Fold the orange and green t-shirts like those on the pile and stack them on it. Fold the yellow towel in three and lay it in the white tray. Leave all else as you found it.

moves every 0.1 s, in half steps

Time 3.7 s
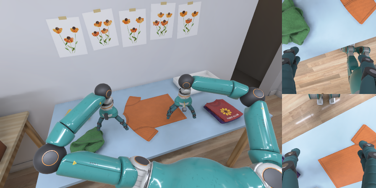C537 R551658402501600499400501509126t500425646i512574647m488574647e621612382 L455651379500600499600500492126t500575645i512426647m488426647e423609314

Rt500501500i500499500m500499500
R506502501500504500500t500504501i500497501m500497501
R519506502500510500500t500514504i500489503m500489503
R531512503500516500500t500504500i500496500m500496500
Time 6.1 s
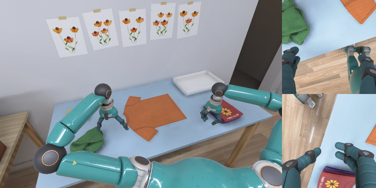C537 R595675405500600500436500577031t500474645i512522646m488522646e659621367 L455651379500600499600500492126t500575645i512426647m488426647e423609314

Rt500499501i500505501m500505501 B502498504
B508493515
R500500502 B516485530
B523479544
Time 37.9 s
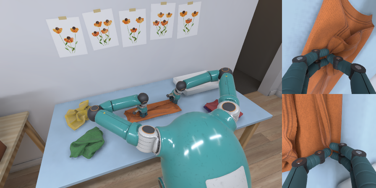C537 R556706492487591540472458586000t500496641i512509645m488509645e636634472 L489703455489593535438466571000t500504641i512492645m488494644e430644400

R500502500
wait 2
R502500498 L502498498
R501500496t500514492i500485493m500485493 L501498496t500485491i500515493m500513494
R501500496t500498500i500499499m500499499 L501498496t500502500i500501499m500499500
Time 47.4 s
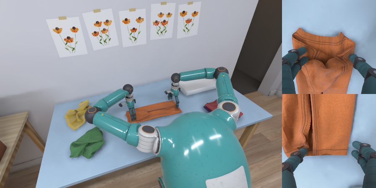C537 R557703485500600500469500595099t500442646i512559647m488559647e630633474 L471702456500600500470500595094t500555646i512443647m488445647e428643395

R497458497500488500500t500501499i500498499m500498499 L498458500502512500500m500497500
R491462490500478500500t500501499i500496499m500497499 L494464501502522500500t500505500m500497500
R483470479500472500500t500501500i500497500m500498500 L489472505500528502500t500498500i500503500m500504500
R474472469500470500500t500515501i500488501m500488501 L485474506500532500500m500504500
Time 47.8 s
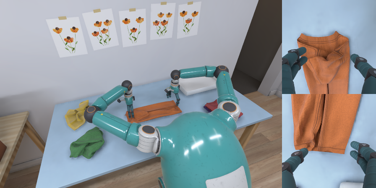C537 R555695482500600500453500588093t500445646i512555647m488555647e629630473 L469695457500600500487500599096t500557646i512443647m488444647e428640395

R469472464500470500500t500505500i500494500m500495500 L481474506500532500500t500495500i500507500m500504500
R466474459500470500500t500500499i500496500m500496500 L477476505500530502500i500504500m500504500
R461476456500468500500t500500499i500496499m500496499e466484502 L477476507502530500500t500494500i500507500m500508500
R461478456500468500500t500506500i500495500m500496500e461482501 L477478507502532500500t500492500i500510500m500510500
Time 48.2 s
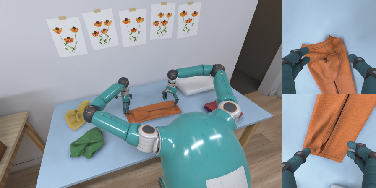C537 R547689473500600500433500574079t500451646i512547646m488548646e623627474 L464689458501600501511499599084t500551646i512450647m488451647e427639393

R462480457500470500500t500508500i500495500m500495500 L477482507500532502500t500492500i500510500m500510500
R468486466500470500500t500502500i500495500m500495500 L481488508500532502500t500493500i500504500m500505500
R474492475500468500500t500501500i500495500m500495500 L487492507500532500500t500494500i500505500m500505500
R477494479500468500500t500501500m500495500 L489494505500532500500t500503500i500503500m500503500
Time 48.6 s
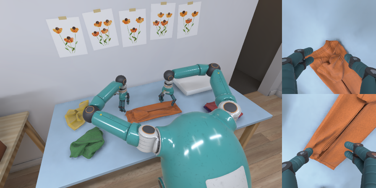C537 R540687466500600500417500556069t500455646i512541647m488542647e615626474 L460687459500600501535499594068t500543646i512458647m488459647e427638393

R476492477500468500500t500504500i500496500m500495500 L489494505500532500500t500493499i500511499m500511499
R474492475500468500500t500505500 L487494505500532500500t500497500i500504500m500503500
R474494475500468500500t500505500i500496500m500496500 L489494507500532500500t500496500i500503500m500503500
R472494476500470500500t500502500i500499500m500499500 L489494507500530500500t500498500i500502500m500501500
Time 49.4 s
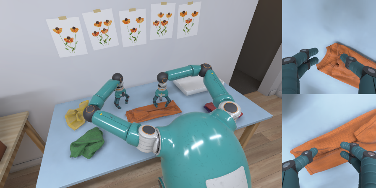C537 R527684455500600500401500511047t500468645i512532646m488532646e601625473 L455684462501600500575499566044t500532645i512470646m488470646e428638394

R467496473500468500500t500504500i500497500m500497500e461496492 L485496507500532500500t500493499i500505500m500505500
R467496471500468500500t500497501 L485496507502532500500t500501501i500499501m500499501
R465496471500470500500t500494502i500503501m500503501 L485496507500530500500i500501500
R465498471500468500500t500498501 L483498508500530500500t500500501m500499500
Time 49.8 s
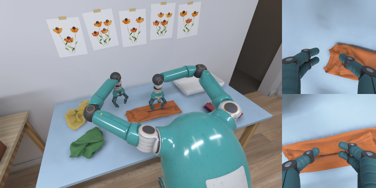C537 R520683448500600500401500487042t500470645i512529646m488529646e592625471 L452683464501600500589499546043t500531646i512471647m488470647e428638394

R465498471500470500500 L486498509500532500500t500499500i500501500m500501500
R470498476500476500500t500505499i500497499m500497499 L489498507500526502500t500495499i500504499m500504499
R480498484500482502500t500501500i500500501m500500501 L493498504500516502500t500499500i500501500m500502500
R490500492t500505499i500496500m500496500 L497500503500508500500
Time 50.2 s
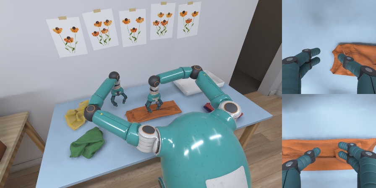C537 R514682444500600500405500470039t500472645i512528647m488528647e585626469 L449682465501600500595499531039t500528645i512473646m488473647e428638395

Rt500499500i500500501m500500501
L500500500
Ri500501500m500501500
R500500500 L500500500
R489502498 L504504499
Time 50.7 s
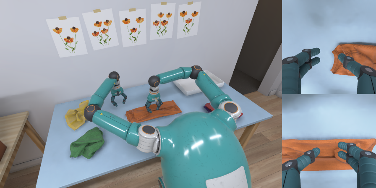C537 R514682444499600500405499470039t500472645i512528647m488528647e585626469 L449683465501600500595499530040t500529646i512472647m488472647e428638395

R476502495 L508508500t500499500
R462504494502500500500 L512512499
R452506495504500501500i500499500m500499500 L516514500t500498500i500501500m500501500
R447506494504498501500t500503499i500497499m500497499 L516516500t500499500
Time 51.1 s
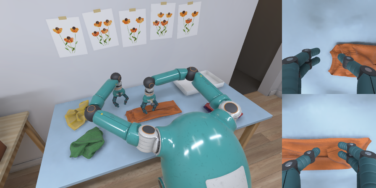C537 R505683443499600502405500470038t500472645i512527647m488527647e577627466 L452685465501600500595499530038t500528646i512473647m488473647e428639396

R449506491504498501500t500501501i500499500m500499500 L516516498t500499500
R449508491504500501500t500504499i500497499m500497499e455500473 L516518498i500501500m500501500
R449510493505500503500t500500501i500499500m500499500e457500473 L516518500t500499500
R449512493505500503500t500503500i500497500m500497500e456502471 L516518500500500502500i500501500m500501500
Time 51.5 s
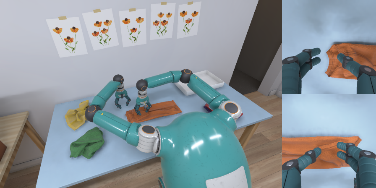C537 R493685441499600505405500469034t500474645i512525646m488525646e567627461 L456689465501600500595499530036t500527646i512474647m488474647e428641396

R449514493504500501500t500499501i500501501m500501501 L516520500t500499500
R449516493505500503500t500503499i500498500m500498500 L516520500t500496499i500503499m500503499
R451518493507500503500t500499500i500501500m500501500 L516522500t500499500i500501500m500501500
R453522492m500499500 L516526500
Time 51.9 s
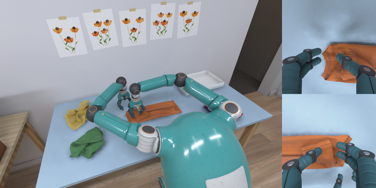C537 R482689440498600509405501470032t500475645i512524646m488525646e557629454 L460694465500600500595500530033t500525645i512475646m488475646e429643398

R455528494502500502500i500501500m500501500 L514528499
R458534495502500502500 L512528499
R462538494502500502500 L513526501
R468542495502500502500 L510526500
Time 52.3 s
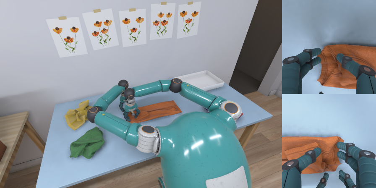C537 R473697439497599510405501470034t500474645i512525646m488525647e549635447 L462700465500600500595500530033t500525646i512475647m488475647e429645398

R475544498 L508526500
R485538499 L504520501
R494528499 L502514500
R498514498 L500508500
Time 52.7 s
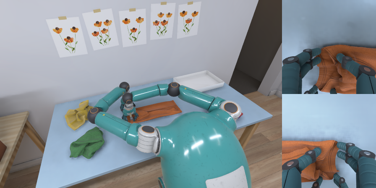C537 R471704438497599511405500470034t500474645i512525646m488525647e546640444 L463704465500600500595500530033t500525646i512475647m488475647e429647399

hold
R500500500 L500500500
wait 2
R500502500 L500502500
R500504500 L500506500
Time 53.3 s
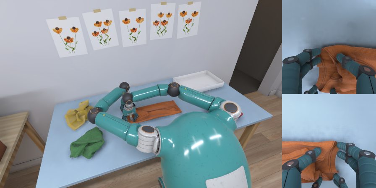C537 R471704438497599511405500470034t500474645i512525646m488525647e546640444 L463704465500600500595500530033t500525646i512475647m488475647e429647399

R500506500 L500508500
R500506500 L500506500
R500506502 L500506500
R500506502 L500508500t500501500
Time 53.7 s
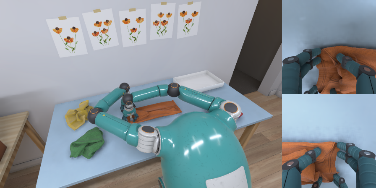C537 R471706438497599511405500470034t500474645i512525646m488525647e546641444 L463706465500600501595500530033t500525645i512475647m488475647e429648399

R498506502
R498508500t500502500i500497500m500497500 Lt500499500i500503500m500503500
R502508502t500509497i500493498m500493498 L502506500t500492498i500506498m500506498
R505506503t500520493i500485495m500485495 L504506501t500483494i500513496m500513496
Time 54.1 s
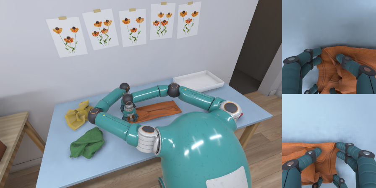C537 R471706439497599511405501470029t500476644i512522646m488523646e546642444 L464706465500600501595500530029t500523645i512477646m488477646e429648399

R505506503t500530486i500477491m500477491 L504506501t500473488i500520492m500521492
R504504501t500526487i500478492m500478492 L504506501t500473486i500522491m500522491
R504502501t500516493m500485495 L505504503t500482491i500517494m500516494
R505502503t500510497i500488497m500490498 L505502503t500488496i500512497m500512497
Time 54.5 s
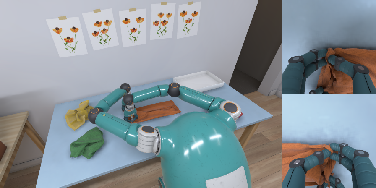C537 R472707439497599511405500470000t500496638i512509642m488508642e547642445 L465707466500600500595500530000t500505638i512490642m488490642e430649400

R507504503t500508498i500490497m500492498 L507504503t500490496i500511497m500511497
R507506503m500491497 L507504503t500487494i500513495m500513495
R507506503t500507498i500490497 L507506503t500488494i500513495m500513495
R507506505t500509496i500488495m500490496 L507506503t500485493i500515494m500515494
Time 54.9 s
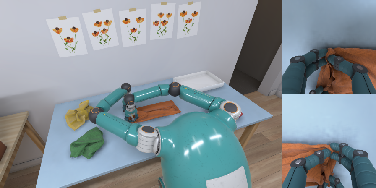C537 R473707439496599511405500470000t500496640i512510644m488508643e548642447 L466707466500600501595500530000t500505640i512490643m488490643e430649401

R507508505t500512494i500485494m500487495 L507506503t500482490i500518492m500518492
R507508503t500516491i500482492m500484493 L507508503t500481489i500519491m500519491
R507506503502500500500t500519489i500479490m500481491 L507508503t500480488i500520491m500520491
R507506505t500520488i500479490m500481490
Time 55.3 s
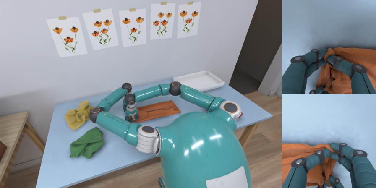C537 R474707440496599511405500470000t500496640i512510644m488508644e549641448 L467706466500600501595500531000t500504640i512491644m488490644e431649401

Rm500480490 L504506501i500520490m500521490
R502508502i500478490 Lt500480487i500521490
hold
Ri500478489 Lm500521490
Rt500520487 Lt500479487
R500506502
Li500521489
hold
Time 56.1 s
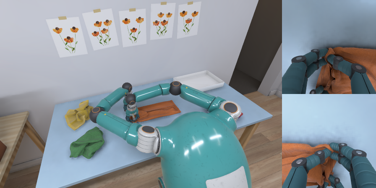C537 R475707440496599511405500470000t500496640i512509645m488508644e550641448 L467706467500600501595500531000t500504641i512491645m488491644e431649402

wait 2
R502494502 L502496500
R504482501 L504482501
R507464503 L507464503m500522489
R511450502t500519489i500480491m500481491 L511452504
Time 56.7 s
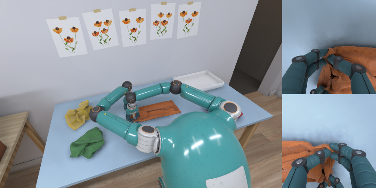C537 R475704440497599512405500470000t500496640i512508645m488508644e551639449 L468704467500600500595500530000t500504641i512491645m488491644e431647402

R515446503t500514493i500485493m500486493 L513448503
R517448504t500509497i500489496m500490496 L517448504498500498500
R520450508t500506498i500491497m500492497 L522450507t500479486
R526454506i500491496e524468515 L525454509
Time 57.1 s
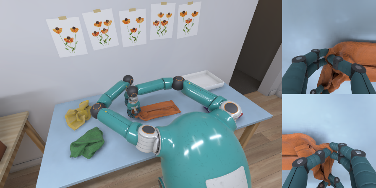C537 R479691441496599512405500470000t500496642i512509646m488508645e554633452 L472691468501600500595500530000t500504641i512491645m488491645e433643405

R532456507t500507497i500490496m500491496e529466518 L531456509
R535458510502500500500m500490496 L535458510
R538462512t500508497 L537462510
R540466512 L537466510
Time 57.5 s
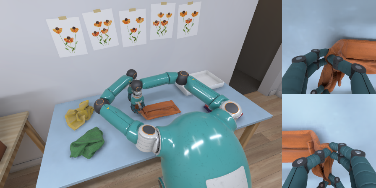C537 R487682443496599512405500469000t500496642i512509646m488508646e561626456 L479682470500600500595500531000t500504641i512491645m488491645e438639410

R541466511i500489495 L542466513
R543468511 L544470513
R544472513m500489495 L544474513
R546476514 L546476514e532462522
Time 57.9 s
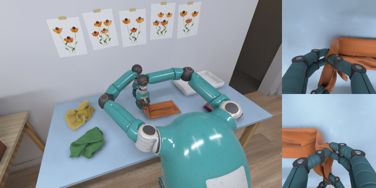C537 R496675446496599512405500469000t500496642i512509646m488508646e570623461 L489675473500600500595500531000t500504641i512491645m488491645e444636417

R548480514 L548480514
R550482513 L548480514
R550486513e549486518 L548486514
R551488515502500500500 L551488515e536482523
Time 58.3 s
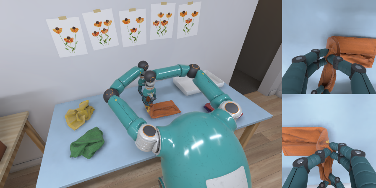C537 R507671449496599512405500470000t500496642i512509646m488508646e580620465 L499671476500600500595500531000t500504641i512491645m488491645e451631422

R551488515 L551490515e540472522
R553490515 L551490515e537478518
R553498515 L553498515
R553502515 L553502515
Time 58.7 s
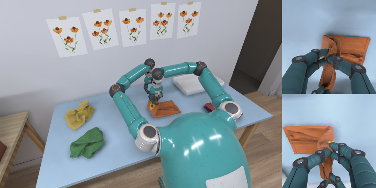C537 R519669452496599513405500469000t500496642i512509646m488508646e591619469 L511669479500600500595500531000t500504641i512491645m488491645e460627427

R553504515 L551504515
R553506515 L551506515
R551508515 L551508515
R551510515 L551510515
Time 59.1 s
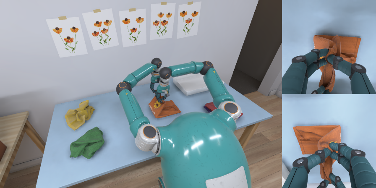C537 R529670455496599513405500469000t500496642i512509646m488508646e603621472 L521670482500600500595500531000t500504641i512491645m488491645e470627432

R550512513 L551512515
R550516513502500500500 L551516515
R548522514e552508503 L548522514
R546524514e551508501 L544526513
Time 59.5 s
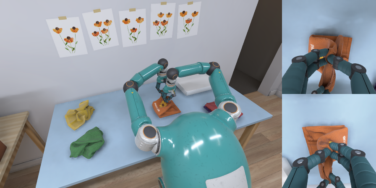C537 R541674458496599514405500469000t500496642i512509646m488508646e615623473 L533674486500600500595500531000t500504641i512491645m488491645e480629436

R544528513 L542528513
R541532511 L542532513
R540536512 L541536511
R538538512 L537538510
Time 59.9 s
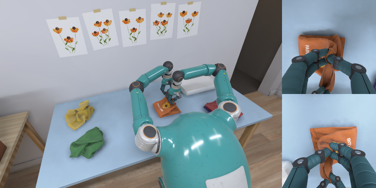C537 R551681461496599514405500469000t500496642i512509646m488508646e625627473 L543681488500600500595500531000t500504641i512491645m488491645e488632439

R535540508 L533540511
R530544507502500500500 L529544510
R525548509 L524548507
R520550506 L520550506
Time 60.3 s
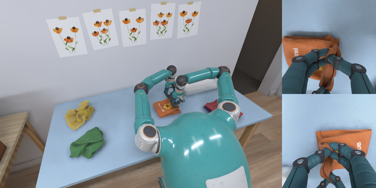C537 R558691463496599515405501469000t500496642i512509646m488508646e632632473 L549691490500600500595500530000t500504641i512491645m488491645e494637440

R515550505 L515552505
R511550504e515518501 L513550503
R509542502 L507542503
R504530501 L504532499
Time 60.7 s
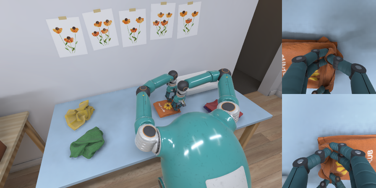C537 R560701463496599515405501469000t500496642i512509646m488508646e635637473 L552701491500600500595500530000t500504640i512491645m488491645e497643441

R500516500500500502500 L500516500
hold
hold
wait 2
R500498502t500508496i500489495 L500502500t500479487
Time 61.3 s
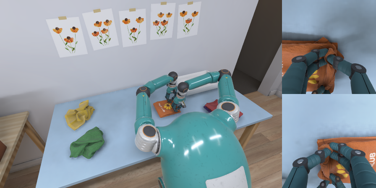C537 R560703463495599515405500469000t500496642i512509646m488508646e635638473 L552703491500600500595500530000t500503640i512491645m488491645e497644441

Rt500504498i500493497m500493497 L500500500t500487493i500515493m500515493
R502496502t500491502i500504500m500505500 L502500502t500504501i500499499m500500499
R502496502t500490503i500505500 L502498502t500513505i500493502m500493502
R504496501t500481503i500514500m500515501 L504498501t500524505i500483502m500483502
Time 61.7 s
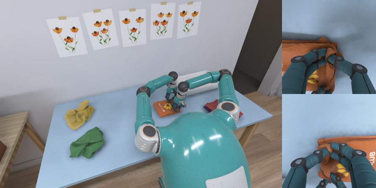C537 R561702464495599515405500469004t500490644i512512646m488511646e636637473 L552702491500600500595500531002t500508642i512488645m488489645e497644441

R505496503t500489502i500507500m500506501 L504496501t500517505i500490502m500489502
R504494501t500483501i500511501m500511501 L504494501t500520502i500488501m500483501
R504492501t500494500i500504500m500504500 L504490501t500506500i500497499m500489500
R504486501t500490500i500511500m500512500 L504486501t500508499i500490499m500481499
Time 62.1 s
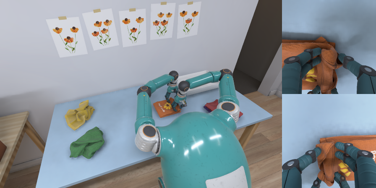C537 R562701464495599515405500469030t500474646i512522647m488521647e637637472 L553701492500600500595500531037t500529646i512476647m488475647e498643441

R504482501t500490500i500513500m500514500 L504484501t500506499i500489500m500484499
R504482501 L504482501m500494500
R504484501t500495500 L504482501m500501500
R504486501 L505486503m500504501
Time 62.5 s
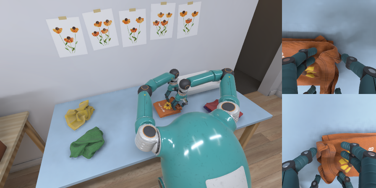C537 R563697464495599515405500469053t500464646i512534647m488535647e639635471 L554697492500600500595500530055t500536645i512465647m488461646e500641441

R502490502m500501500 L505490503
R502496502
L500498500m500501500
R500500500
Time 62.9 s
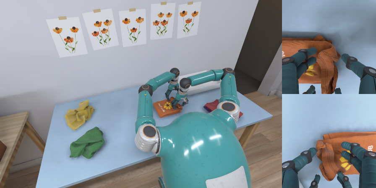C537 R563696464495599515405500469054t500463646i512535647m488535647e639634471 L555696492500600500595500530055t500536645i512465647m488464647e501640441

hold
hold
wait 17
R504508499 L502506500
R506514499 L502510498
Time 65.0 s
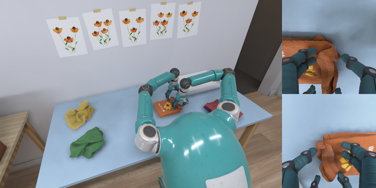C537 R564697464495599515405500469055t500463646i512535647m488535647e640634471 L555697492500600500595500531055t500536645i512465647m488464647e501641441

R508516498 L502512498
R508514498 L502510498
R503510497
L502502500
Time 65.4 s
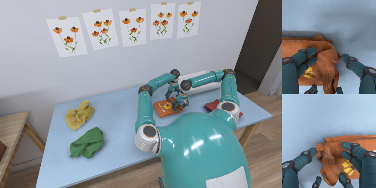C537 R565699464495599515405500469055t500463646i512535647m488535647e641636471 L555698492500600500595500531055t500536645i512465647m488464647e500642441

hold
Rt500504500i500496500m500496500 Lt500496500i500505500m500504500
Rt500505500i500495500m500495500 Lt500495500m500505500
Rt500505500i500495500m500495500 Lt500495500i500505500m500505500
Rt500501500i500499500m500499500 Lt500495500i500504500m500505500
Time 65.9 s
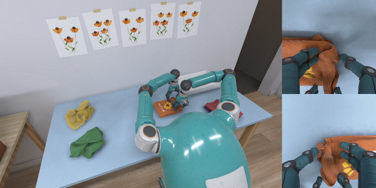C537 R565699464495599515405500469046t500468646i512531647m488531647e641636471 L556698492500600500595500531046t500532645i512469647m488468647e501642441

Rt500509498i500493499m500493499 Lt500492498i500507498m500507498
Rt500503500i500497500m500497500 Lt500482495i500515496m500514496
Rt500510498i500493499m500492499 Lt500478493i500518495m500517495
Rt500498500i500501500m500501500 Lt500488497i500511498m500510498
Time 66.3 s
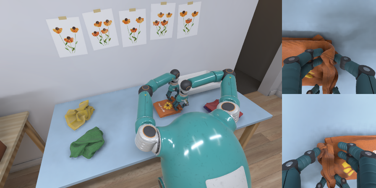C537 R565699464495599515405500469036t500474645i512527646m488527646e641636471 L556698492500600500595500530016t500515641i512483644m488481643e501642441

Rt500502500i500497500m500497500 Lt500492498i500508499m500508499
Rt500503501i500496500m500496500 Lt500490497i500510498m500510498
Rt500503501 Lt500494499i500507499m500507499
Rt500503500i500496500m500496500 Lt500500502i500503501m500502501
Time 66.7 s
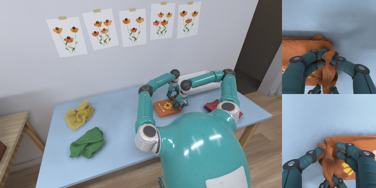C537 R565699464495599515405500469029t500477645i512523646m488523646e641636471 L556698492500600500595500530001t500508640i512490643m488489643e501642441

Rt500507498i500495499m500495499 Lt500502503i500501501m500500502
Rt500501500i500499500m500499500 Lt500503503i500500501m500499502
Rt500506498i500496499m500496499 Lt500500501i500502500m500501500
Rt500501501i500499501m500499501 Lt500493497i500507498m500507498
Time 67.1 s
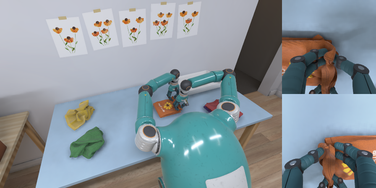C537 R565699464495599515405500469020t500482644i512519645m488519646e641636471 L556698492500600500595500530005t500511643i512490645m488488645e501642441

Rt500502501i500497501m500497501 Lt500493497
Rt500502502i500497501m500497501 Lt500496499i500504499m500504499
Ri500496500m500496500 Lt500499500i500502500m500502500
Rt500512496i500491497m500490497 Lt500500501i500501500m500500501
